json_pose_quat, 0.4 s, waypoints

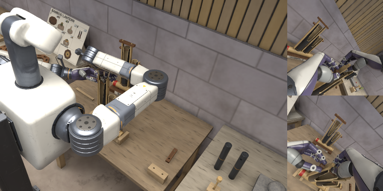R 494 111 341, 1 0 -100, 100 5 1, 1, tips 14 40 125, 21 55 126, 3 56 126, -12 66 122, -28 68 109. L 475 157 331, -2 -100 -4, -100 2 1, 9, tips 15 -36 125, 21 -60 127, 3 -60 125, -12 -70 122, -28 -72 109. Base. Camera -249 -607 1133, 64 41 -65, 61 -79 10
{"right": {"position": [0.494, 0.111, 0.341], "rotation": [0.003, 0.687, 0.726, 0.002], "gripper": 0.001, "thumb": [0.014, 0.040, 0.125], "index": [0.021, 0.055, 0.126], "middle": [0.003, 0.056, 0.126], "ring": [-0.012, 0.066, 0.122], "little": [-0.028, 0.068, 0.109]}, "left": {"position": [0.475, 0.157, 0.331], "rotation": [0.497, 0.507, -0.511, 0.485], "gripper": 0.009, "thumb": [0.015, -0.036, 0.125], "index": [0.021, -0.060, 0.127], "middle": [0.003, -0.060, 0.125], "ring": [-0.012, -0.070, 0.122], "little": [-0.028, -0.072, 0.109]}, "base": [0.000, 0.000, 0.000]}

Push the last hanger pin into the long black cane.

{"right": {"gripper": 0.016, "thumb": [0.015, 0.032, 0.124], "index": [0.021, 0.063, 0.126], "middle": [0.003, 0.062, 0.125], "ring": [-0.013, 0.069, 0.122], "little": [-0.028, 0.072, 0.109]}, "left": {"gripper": 0.032, "thumb": [0.015, -0.025, 0.124], "index": [0.021, -0.071, 0.126], "middle": [0.003, -0.072, 0.125], "ring": [-0.012, -0.077, 0.122], "little": [-0.028, -0.080, 0.110]}}
